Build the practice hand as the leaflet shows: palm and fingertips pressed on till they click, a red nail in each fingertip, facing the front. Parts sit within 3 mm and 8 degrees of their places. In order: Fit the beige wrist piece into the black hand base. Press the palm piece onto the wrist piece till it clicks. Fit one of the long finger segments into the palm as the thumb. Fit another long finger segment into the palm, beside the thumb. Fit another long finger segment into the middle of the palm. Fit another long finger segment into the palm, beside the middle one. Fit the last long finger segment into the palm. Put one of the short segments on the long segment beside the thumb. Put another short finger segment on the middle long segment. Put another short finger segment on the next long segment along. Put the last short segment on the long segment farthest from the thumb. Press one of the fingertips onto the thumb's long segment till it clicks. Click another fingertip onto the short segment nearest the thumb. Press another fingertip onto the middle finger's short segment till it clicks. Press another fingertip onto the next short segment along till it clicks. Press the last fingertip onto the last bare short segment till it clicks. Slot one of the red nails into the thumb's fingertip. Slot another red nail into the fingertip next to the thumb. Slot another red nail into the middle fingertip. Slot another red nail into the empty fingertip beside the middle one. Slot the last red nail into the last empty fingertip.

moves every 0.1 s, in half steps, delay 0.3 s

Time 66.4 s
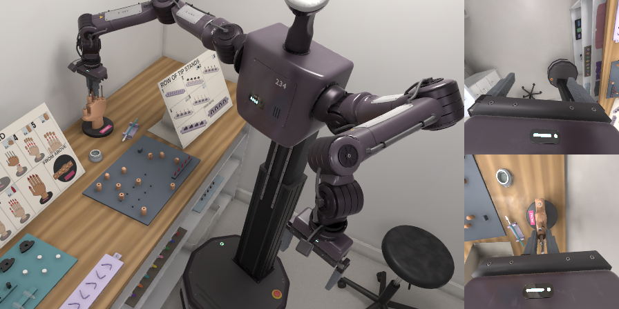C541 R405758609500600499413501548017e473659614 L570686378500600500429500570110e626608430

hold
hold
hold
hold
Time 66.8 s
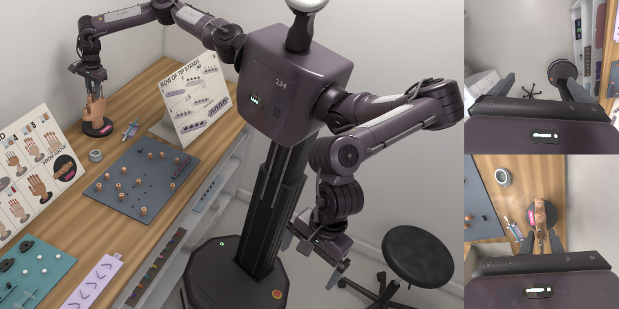C541 R405760609500600499413501549030e473660613 L570686378500600500429500570110e626608430

R504478499
R504456499
R504440499
R507432495
R517446481
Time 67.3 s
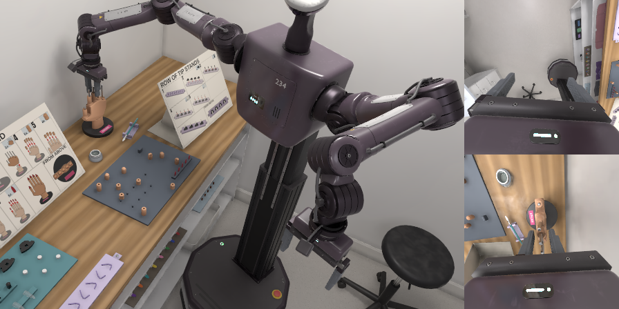C541 R405758609500600499413501549030e473659613 L570686378500600500429500570110e626608430

R529470462
R543498435
R550518411
R554534400
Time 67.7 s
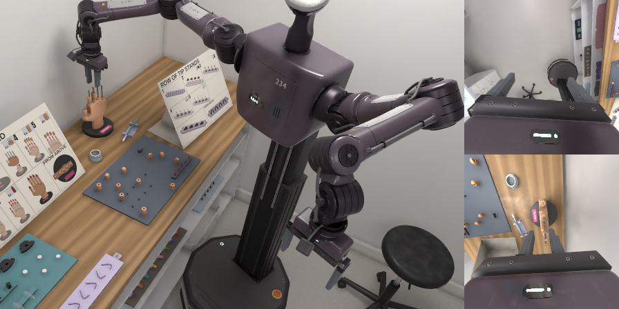C541 R406745607500600499413500548030e477656617 L570685379500600500429500570110e626608430

R553544394
R549550391
R542552388
R534552390
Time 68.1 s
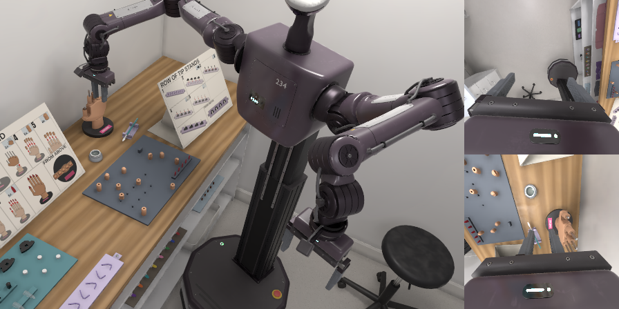C541 R417750586500600500413500549030e479655619 L570686378500600500429500570110e625608430

R526552389
R519554386
R513554388e451546422
R508556389e452544409
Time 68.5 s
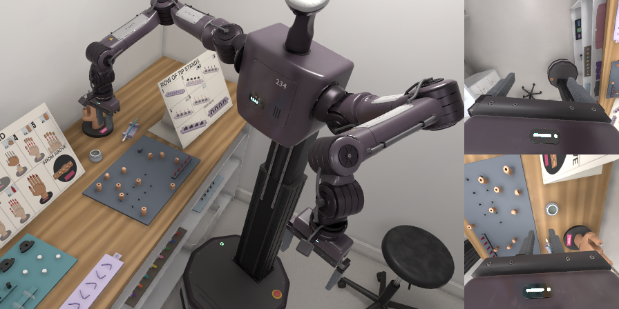C541 R426762561500600500413501549030e472660612 L570686378500600500429500570110e625608430

R502554392
R503552410
R502546435
R500538459
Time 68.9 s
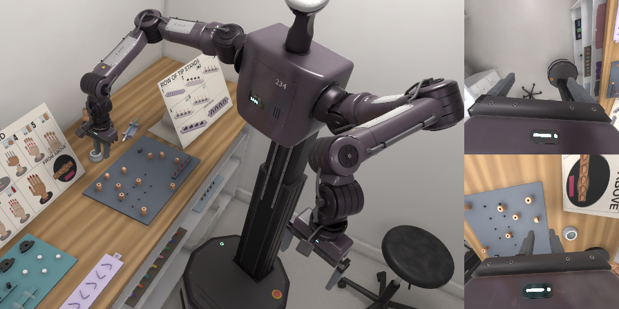C541 R428775536501600500413501549030e462670595 L570686378500600500429500570110e626608430

R500530478
R500522492
R500516498
hold
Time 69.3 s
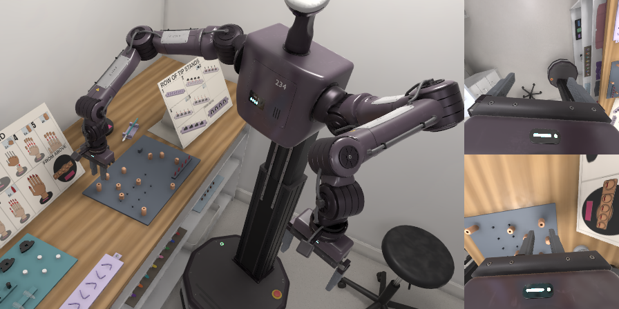C541 R427785522501600500413501549030e458678580 L570686378500600500429500570110e626608430

hold
hold
R502498502
hold
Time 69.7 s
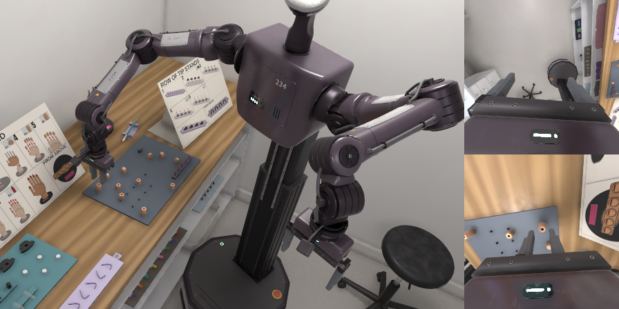C541 R427788521501600500413501549030e458680578 L570686378500600500429500570110e626608430

hold
hold
R501498504
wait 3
R502514500
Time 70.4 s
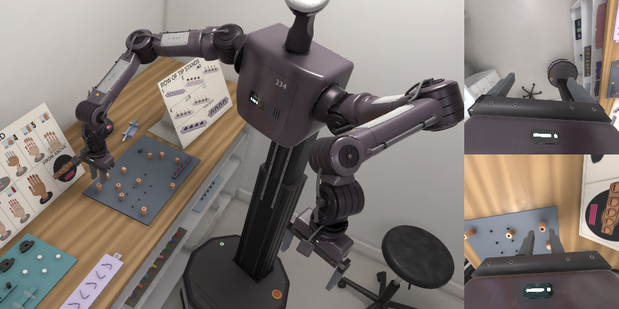C541 R427788521500600499413501549030e458680578 L570686378500600500429500570110e626608430

R502530500500498502500
R502534500
R502530502
R502522502
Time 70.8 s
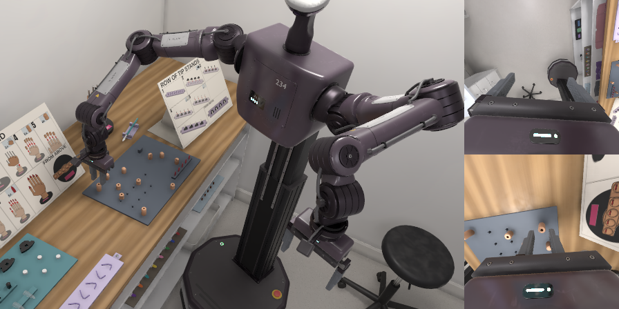C541 R427791521500600499412500548030e458681577 L570686378500600500429500570110e626608430

R502514502
hold
hold
R502498502500500500470
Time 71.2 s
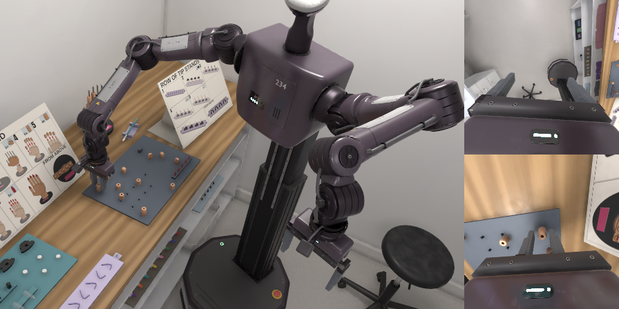C541 R427797521500600500412500548030e458684575 L570686378500600500429500570110e626608430

hold
hold
hold
hold
hold
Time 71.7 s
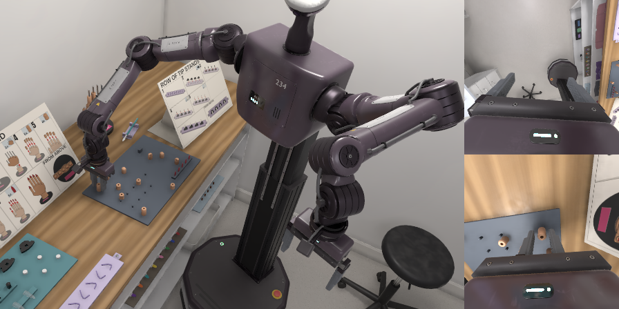C541 R427797521500600500412500548030e458685574 L570686378500600500429500570110e626608430

hold
hold
R500480502
R499460506
R492440520
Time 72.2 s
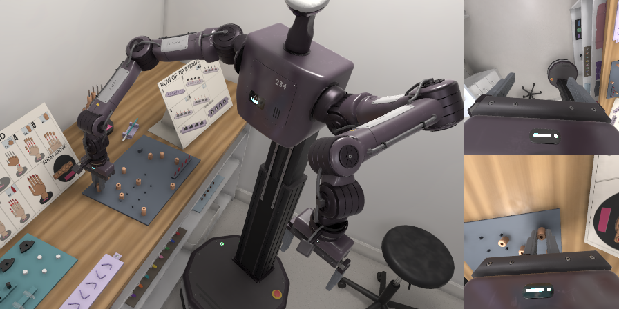C541 R427797521500600500412500548017e458685574 L570686378500600500429500570110e626608430

R482424536
R470418558
R463420576
R462426589
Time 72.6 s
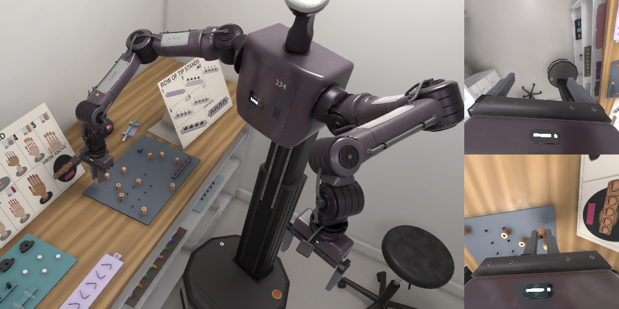C541 R426790523499600500412500548017e458681579 L570686378500600500429500570110e626608430

R462434593
R463438596
R466440600
R471442603
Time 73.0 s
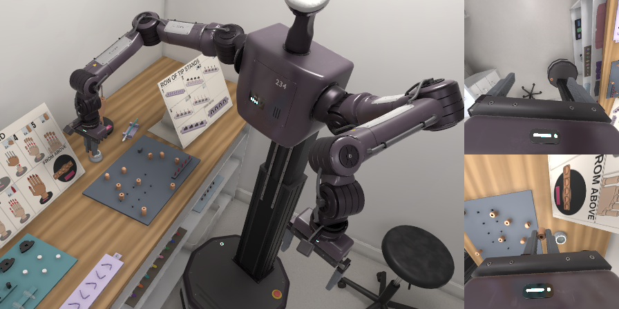C541 R417770541499600499412500548017e460671592 L570686378500600500429500570110e626608430

R477444606
R483444607
R488444608
R494446609
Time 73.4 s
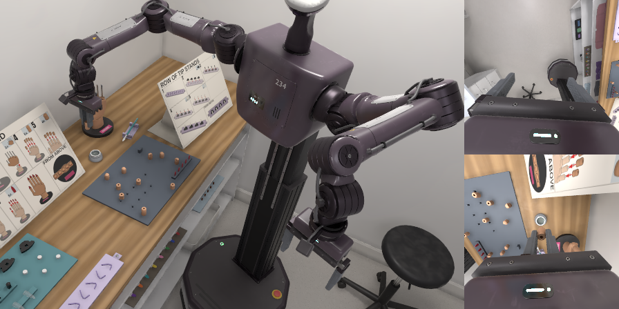C541 R410759561500600499412500548017e466664604 L570686378500600500429500570110e626608430

R498448608
R502454608
R505462603
R509478590
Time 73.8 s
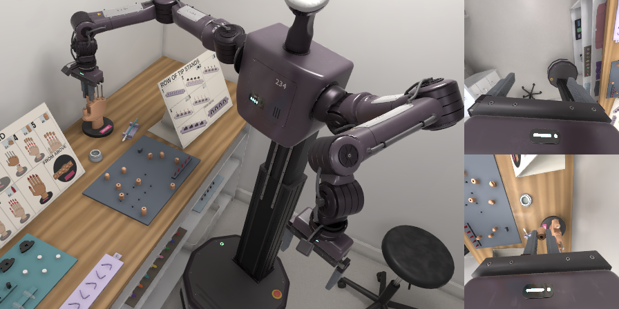C541 R406747585500600499412500548017e473659613 L570686379500600500429500570110e626608430

R509494571
R508510543
R506522519
R503520506500500500500
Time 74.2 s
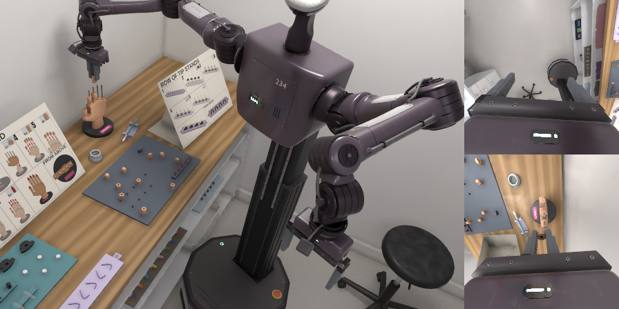C541 R407739608500600499412500548017e478656618 L570685379500600500429500570110e626608430

R502514502
R504506501
hold
hold
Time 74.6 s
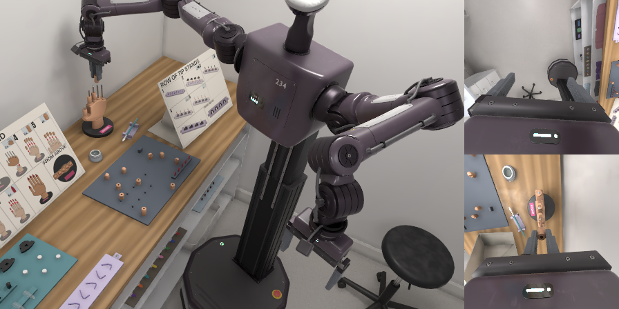C541 R407743614500600499412500548017e479656619 L570686378500600500429500570110e625608430

hold
hold
hold
R504498497
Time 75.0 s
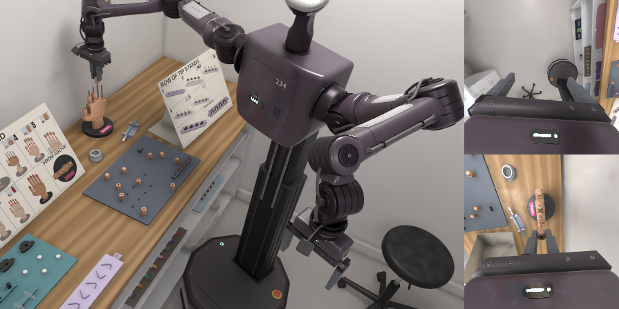C541 R408744614500600499412500548017e479656619 L570685379500600500429500570110e626608430

R504498497
hold
hold
R504500499500502500500
R504504499
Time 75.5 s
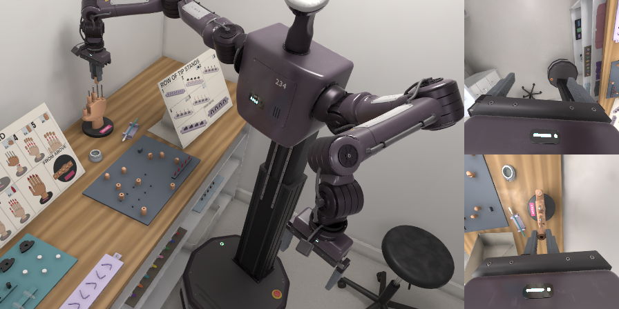C541 R407744614500600499412500548017e479656619 L570686378500600500429500570110e625608430

R504506499
R504506499
R504504499
R504504499
R504506501
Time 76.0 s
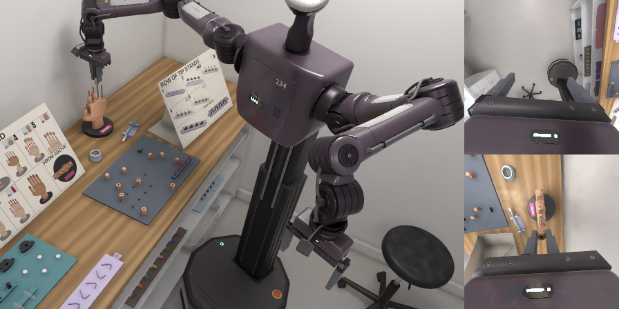C541 R408745614500600499413500548017e479656618 L570686378500600500429500570110e625608430

R504508499
R502506500
hold
hold
